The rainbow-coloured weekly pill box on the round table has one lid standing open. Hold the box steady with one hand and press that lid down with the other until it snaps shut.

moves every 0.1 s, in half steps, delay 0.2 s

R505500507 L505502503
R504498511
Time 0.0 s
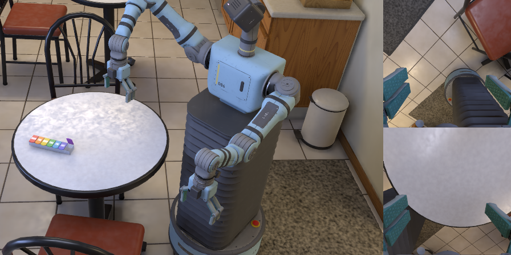C539 R451783642499600499421500561120e478696694 L534802511498600497422500562120e572767559

R496496513498504502500
R481490518495506507500
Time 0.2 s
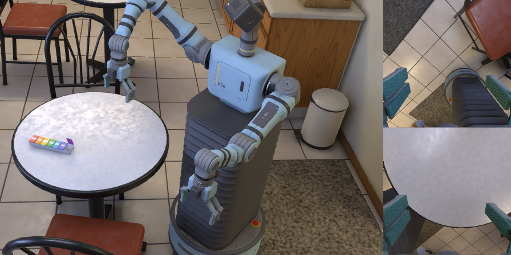C539 R451783643499600499421500561120e478696694 L534802511499600498422500562120e572767559

R464480525492510510500
R447474534490514514500
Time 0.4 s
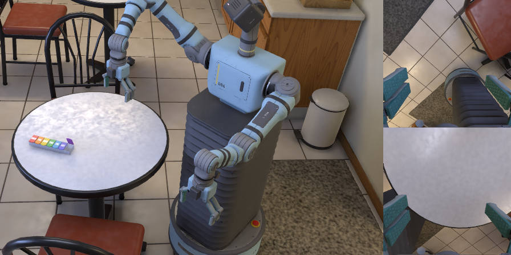C539 R450782643498600498422499562120e478697695 L534802510499600498422500562120e572766558

R433470543487520519500
R418470552484524523500
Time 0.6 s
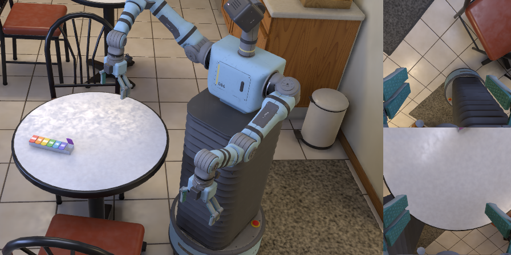C539 R445780645494600495424499565120e477699700 L534802510499600498422500562120e572766558

R406470562482532526500
R402476573480540526500
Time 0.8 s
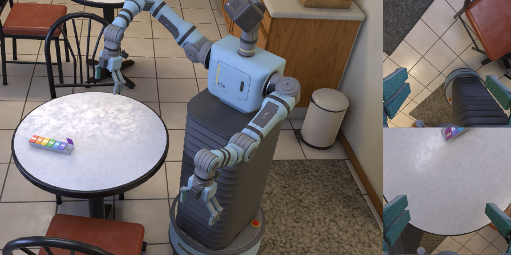C539 R437777649487599490429498571120e476705707 L534802510499600498422500562120e572766558

R397484582478548526500
R400506576478552526500e478636510
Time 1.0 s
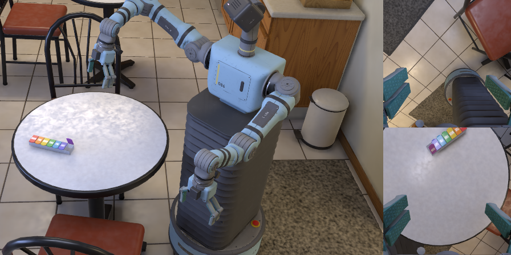C539 R427774654477596485438498578120e475714715 L534802510499600498422500562120e572766558

R408520562477558521500e470642471
R422532549470578512500 L507502507
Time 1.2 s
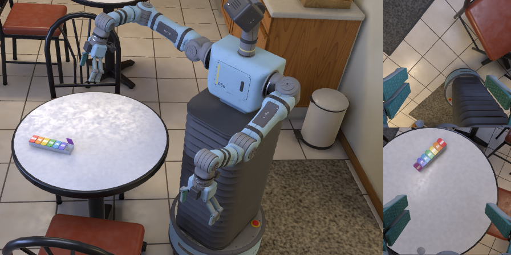C539 R415772660467593481451501587120e473729721 L534802511499600498422500562120e572766558

R443542545473572507500
R444572539481558510500
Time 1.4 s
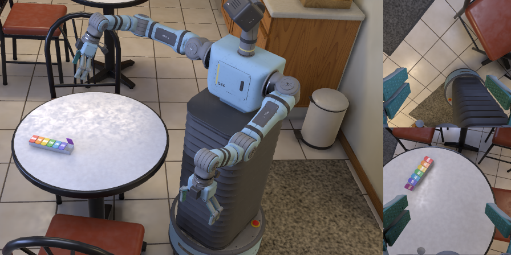C539 R404774664459589479471508595120e471743719 L534802511499600498422500562120e572766558

R454582503485548505500
R465578456484546499500
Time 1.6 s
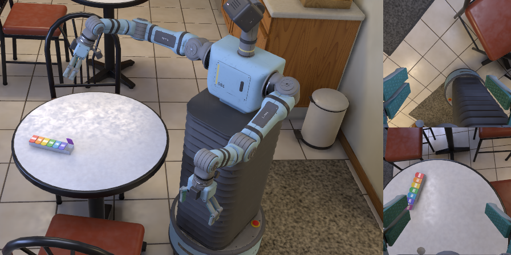C539 R396778667453586482495518598120e470747718 L534802510499600498422500562120e572767558

R481560412489536494500
R495546385497526494500
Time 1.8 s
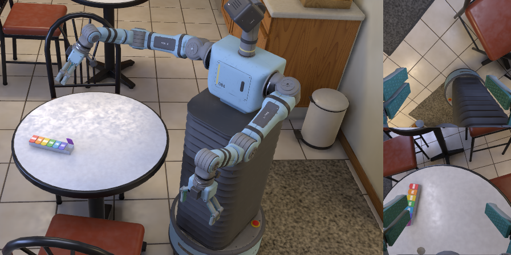C539 R391786666450586485512524596120e468756713 L534802511498600498422500562120e572767558

R508528370503514495500
R522508368508504499500
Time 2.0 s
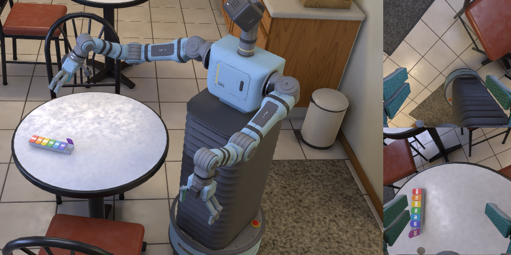C539 R388792657452587487524527593120e465767698 L533802511499600497422501562120e572767559

R531492372513496502500
R535482384515492503500
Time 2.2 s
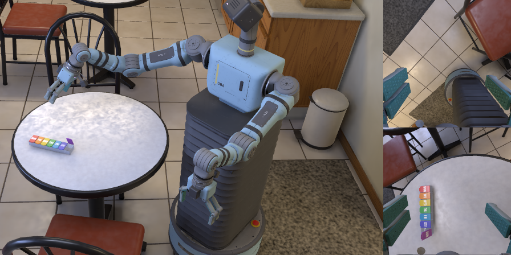C539 R388795643454588491528524593120e464771681 L534802511499600498422501562120e572767558

R535474404515490503500
R535472424513490504500
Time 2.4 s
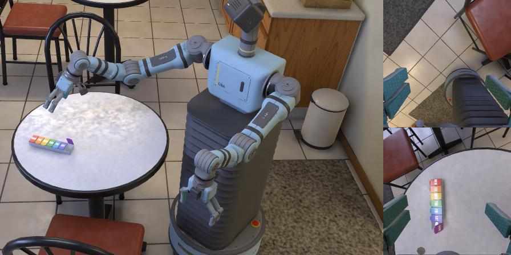C539 R390794630454589494526520594120e465770667 L534803510499600498422500562120e572767558

R530474445509492504500 L508500509
R524482467505494503500
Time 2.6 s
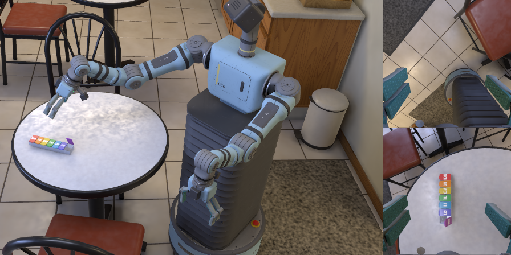C539 R393791620454589498523514596120e467767656 L534802510499600498422500562120e572767559

R516492487 L509500506
hold
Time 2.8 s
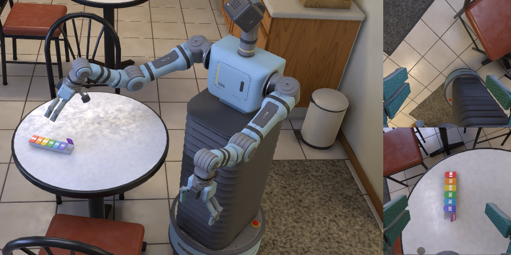C539 R395788615453588499520512597120e469765649 L534802511499600498422500562120e572767559

hold
hold
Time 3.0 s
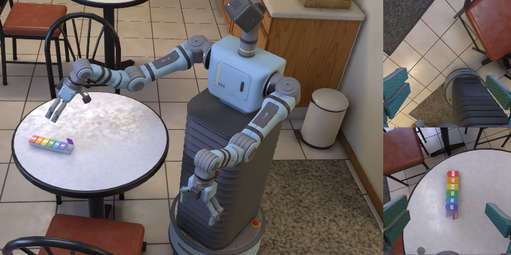C539 R396788613453588499519511598120e470764647 L534802510499600498422500562120e572767559

hold
hold
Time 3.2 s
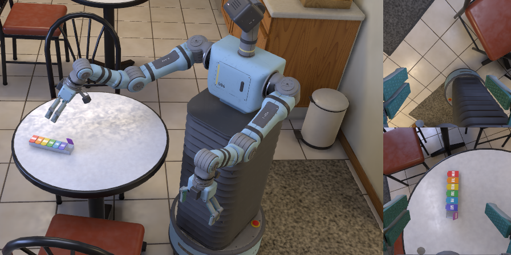C539 R396788613453588499519511598120e470764647 L534802511499600498422500562120e572767559

R511500506
hold
hold
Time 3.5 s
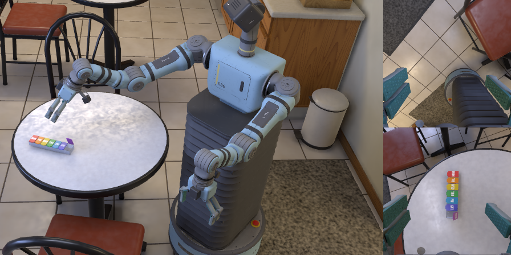C539 R396788613453588499519511598120e470764647 L534802511499600498422500562120e572767559

hold
R507504505 L507506507
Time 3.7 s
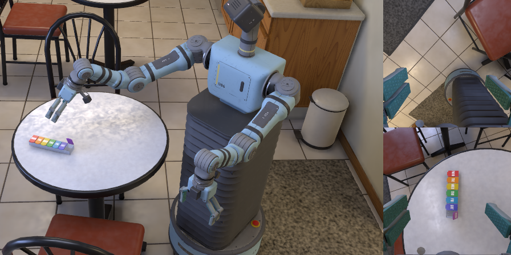C539 R396788613453588499519511598120e470765648 L534802510499600498422500562120e572767559

R507516505e503492481 L507518507e495486493
R507534505e503510481 L508532509e495504493
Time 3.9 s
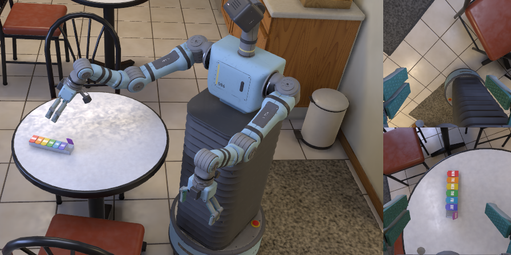C539 R396788613453588499519511598120e470765648 L534802510499600498422500562120e572767558

R507550505e503524483 L508548509e495518493
R507554505e503528483 L507556507e495520495
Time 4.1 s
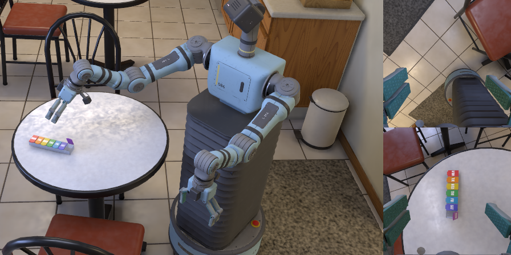C539 R396790613453588499519511598120e470765648 L534805510499600498422500562120e572768559

R507550505e503526483 L507552507e495518493
R507546507e503524483 L508546509e495518493
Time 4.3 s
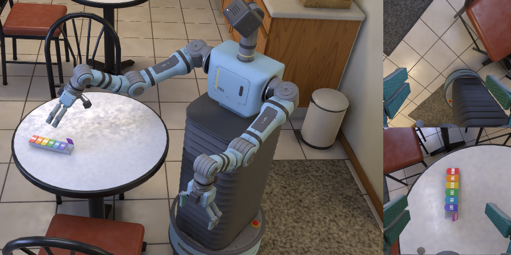C539 R396796613453588499519511598120e470770647 L534810511499600498422500562120e572772559

R509542506e503520481 L508540509e495516493
R509540506e503520483 L507540507e495514493
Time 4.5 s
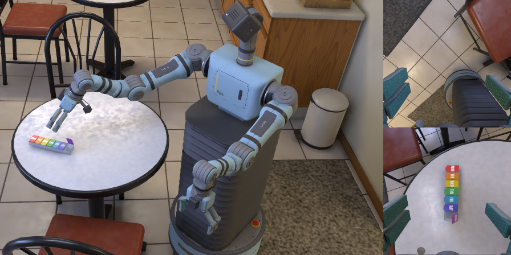C539 R396801613453588499519511598120e470775648 L534815510499600498422500562120e572778559

R507542505e503522481 L507544507e495516493
R507538505e501518482 L507540507e494516491
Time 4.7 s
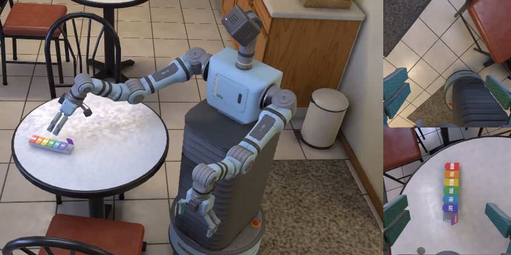C539 R396805613453588499519511598120e470780648 L534820511499600498422500562120e572782559

R507528505e501510482 L507528507e494506491
hold
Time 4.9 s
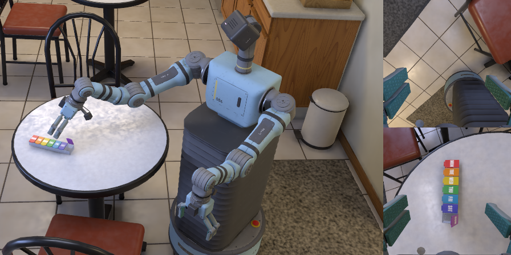C539 R396810613453588499519511598120e470784648 L534824511499600498422500562120e572786559

hold
hold
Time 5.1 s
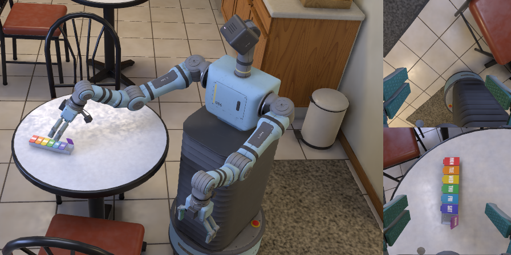C539 R396812613453588499519511598120e470788647 L534827511499600498422500562120e572790559

hold
hold
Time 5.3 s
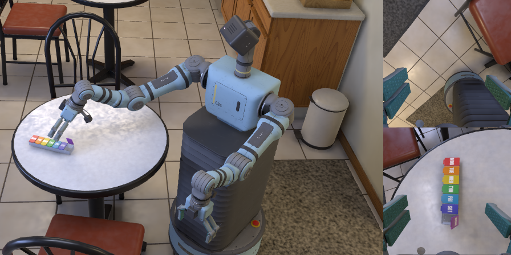C539 R396812613453588499519511598120e470788647 L534826511499600498422500562120e572790558

R499524504500500500460
R491548506500498502460
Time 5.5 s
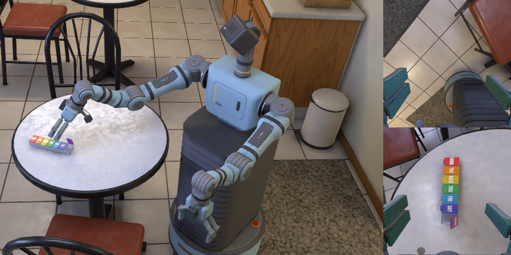C539 R396812613453588499519511598120e470788647 L534826511499600498422500562120e572790558

R489572506500496502460
R493582507498496502470
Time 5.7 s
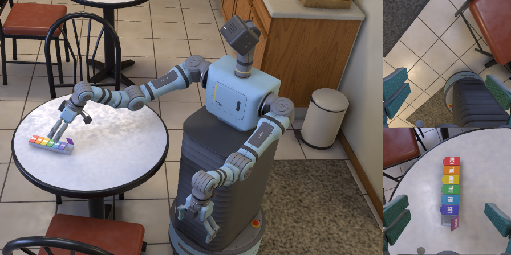C539 R395815613453588499519511598113e470788647 L534826511499600498422500562120e572790558

R501566506
R507542507
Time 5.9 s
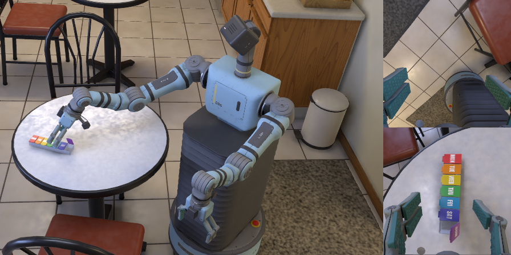C539 R393823613453588499517511598078e470790648 L534826511499600498422500562120e572790558

R509520506
R509506506500500500500
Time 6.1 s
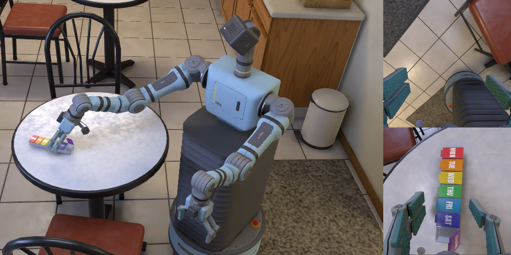C539 R392829613452588498517511598076e470793649 L534826511499600498422500562120e572790558

hold
R509498506500500500465
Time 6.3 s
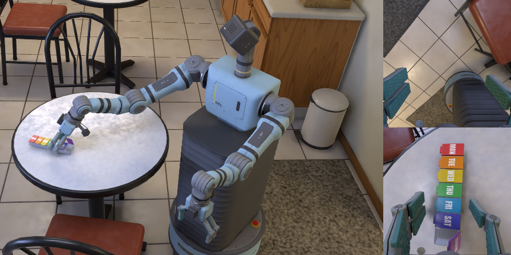C539 R392830613452588498516511598076e471794650 L534826511499600498422500562120e572790558

hold
hold
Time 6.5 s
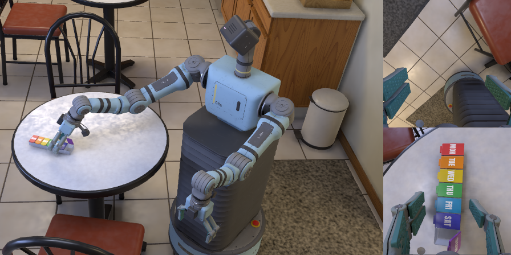C539 R392830613452588498516511598076e471794649 L534826511499600498422500562120e572790558

hold
R509500506
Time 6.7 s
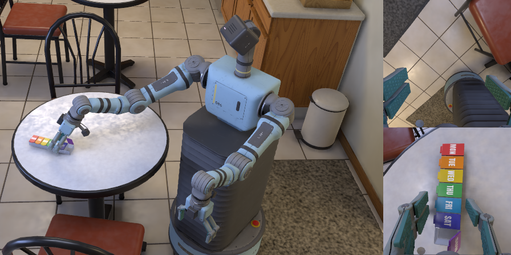C539 R392830613452588498516511598056e471794649 L534826511499600498422500562120e572790558

hold
hold
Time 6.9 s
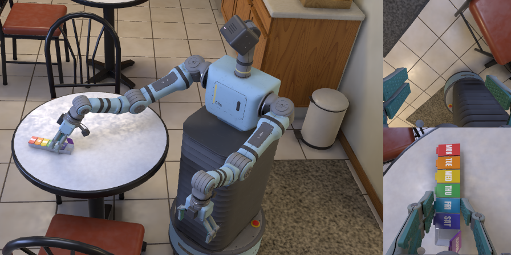C539 R392830613452588498516511598045e471794649 L534826511499600498422500562120e572790558

R509500506498500500495
hold
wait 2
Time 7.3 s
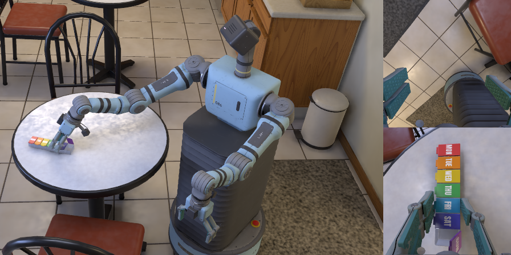C539 R392830613452588498516511598045e471794649 L534826511499600498422500562120e572790558

hold
R522482496500502500500 L490508520502500510500
R536462483 L467518533503500518500
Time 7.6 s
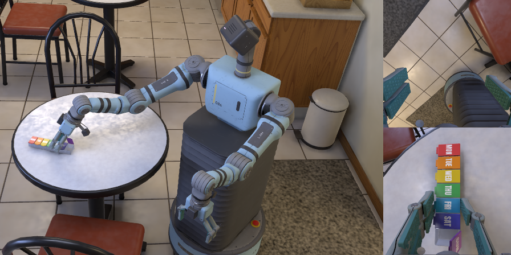C539 R392830613452588497516512598045e471794650 L534826511499600498422500562120e572790558

R558446465500502498500 L443526545509500527500
R576444449497502494500 L433526553512500532500
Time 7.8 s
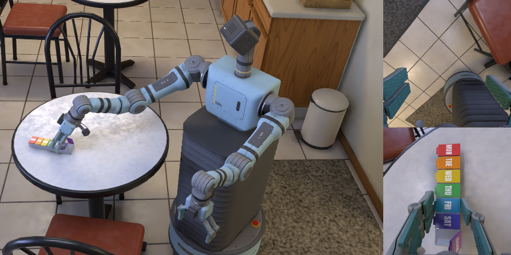C539 R393829613452588498516511598045e471794649 L533827511497600498422498562120e572791559

R584452439497502494500 L430524560515498536500
R588462437497502494500 L429520566517498537500
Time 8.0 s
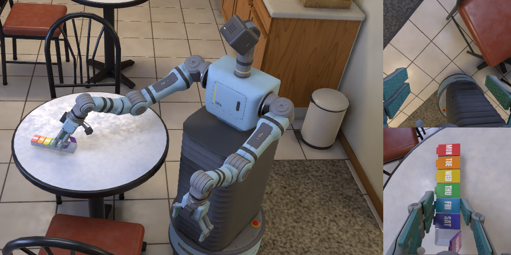C539 R398824609453588498517512598045e472795647 L527829515488599501422490562120e572794561

R590470436499502494500 L431512568519498537500
R588472439499502494500 L435506567521496535500
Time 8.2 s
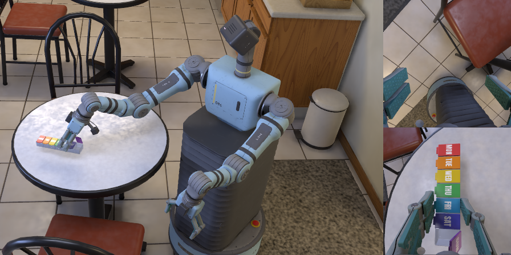C539 R406819603454589497517513598045e475795642 L519832521477597506424478561120e571798563

R588474439499502494500 L441500568522496532500
R586476437497502494500 L447496567524496532500
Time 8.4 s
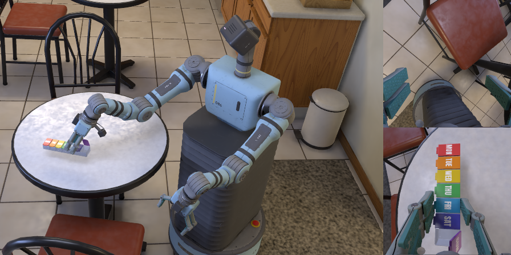C539 R414816596455589496518513597045e479795637 L512833528465593512427465558120e571801566

R588476437497502494500 L452490568524496532500
R590476436497500494500 L455486565526496532500
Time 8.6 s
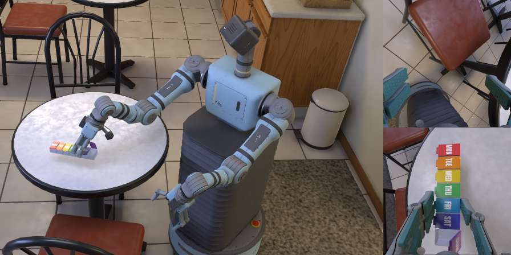C539 R422813589457590497519513597045e484794631 L505833534455588518430453554120e571804568

R590478438497500494500 L459480565528496529500
R588482439497502494500 L463476564528496527500
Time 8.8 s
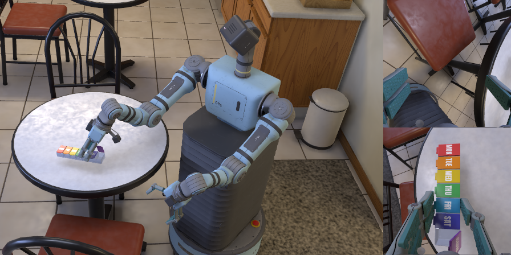C539 R431811582459591496521513597045e488792626 L500832541446580524435442548120e571807571

R588482439497502494500 L467474563529496527500
R585484443497500494500 L471472560529496527500
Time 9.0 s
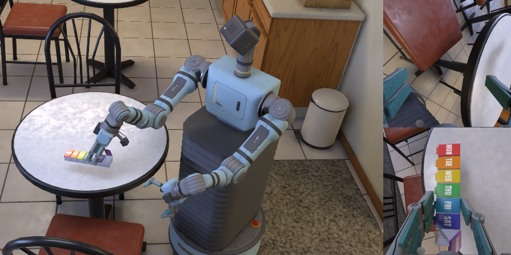C539 R439809575460592496521514597045e493789621 L495831547438572530441431542120e571810573

R571488456 L476468557531496525500
R550492472498500498500 L480464555531496525500
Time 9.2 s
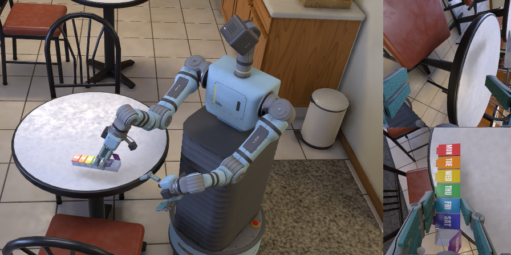C539 R448807568462592496523514596045e499786616 L491828553431563536446422533120e571813576

R528496489498500498500 L482460554533498524500
L487460549533498522500
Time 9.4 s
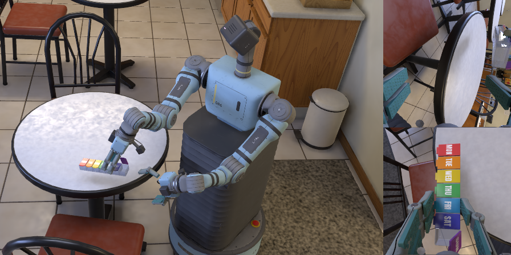C539 R455805562464593495523514596045e503782613 L488825558426553541453415524120e571815579

L491466538528498517500
L497476527519500513500
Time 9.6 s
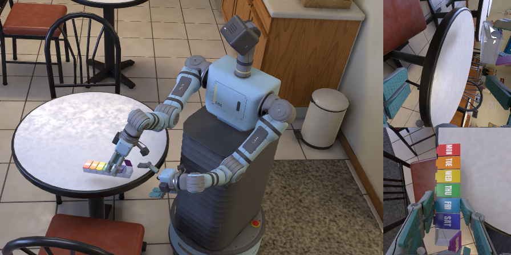C539 R458805560464593495523514596045e504781612 L486821563421542545460410513120e572817582

L501486518510502508500
hold
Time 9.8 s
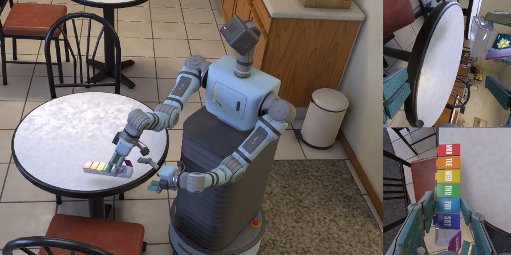C539 R458805560465593494523515596045e504781612 L485817567418532548465406503120e572819584

hold
L505500503500500500500
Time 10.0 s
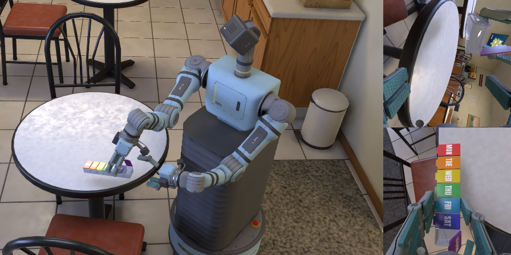C539 R458805560465593494523515596045e504781613 L484815569418528549468405500120e572819585

hold
hold
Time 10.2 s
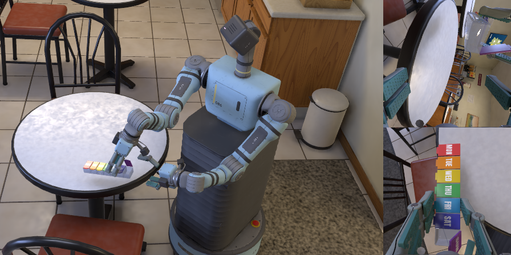C539 R458805560465593494523515596045e504781613 L484815569418527549468405499120e572819585

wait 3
L505502505
hold
L505500505
hold
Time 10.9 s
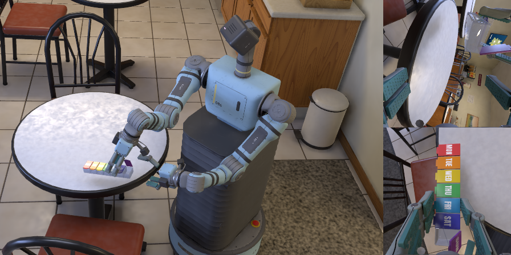C539 R458805560465593494523515596045e504781613 L484815569418527549468405499120e572820585

hold
L487502507
L473506507502502500500
